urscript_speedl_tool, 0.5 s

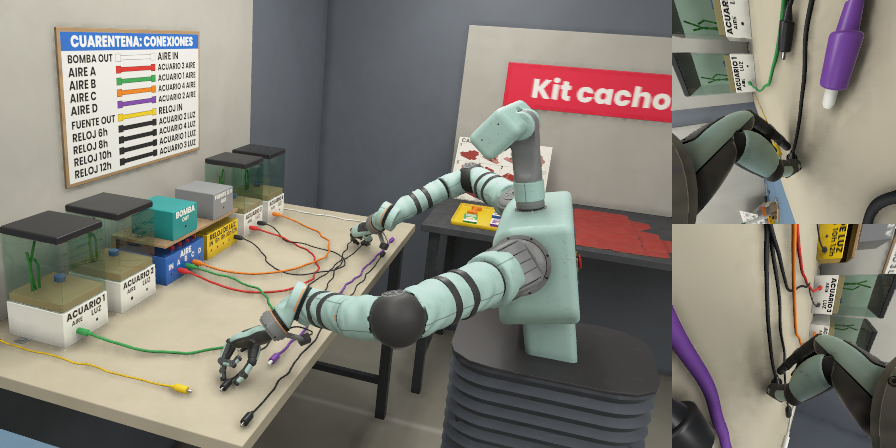R 129 669 1917, 18 73 66, -96 -1 27, 8, tips 12 24 104, 13 54 105, 6 36 62. L -164 668 1068, -26 73 -63, 92 0 -39, 8, tips 13 -24 104, 13 -54 105, 5 -36 62. Base. Camera 1501, 2 30 95, 100 -7 0

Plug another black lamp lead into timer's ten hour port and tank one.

speedl(in_tool([0.003, -0.001, 0.002, 0.00, 0.00, 0.00]), a=5) # right
rq_move(255) # right
set_thumb([0.002, 0.014, -0.004]) # right
set_index([0.003, -0.015, -0.004]) # right
set_middle([0.000, 0.001, -0.005]) # right
speedl(in_tool([0.003, 0.000, 0.003, 0.00, 0.00, 0.00]), a=5) # left
rq_move(255) # left
set_thumb([0.001, -0.012, -0.004]) # left
set_index([0.003, 0.011, -0.004]) # left
set_middle([0.000, 0.000, -0.006]) # left
set_base([0.000, 0.000, 0.000])
